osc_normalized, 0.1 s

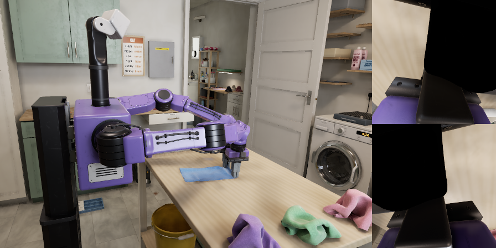R 613 -44 855, 1 5 -100, 99 -15 0, 3. L 629 60 854, -1 -5 -100, -99 15 0, 8. Base. Camera -8 -959 1357, 37 90 -24, 93 -37 2

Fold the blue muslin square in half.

[-0.020, 0.002, 0.050, -0.015, -0.014, 0.000, 0.98, -0.021, 0.001, 0.050, 0.011, -0.014, -0.001, 0.91, 0.000, 0.000, 0.000]
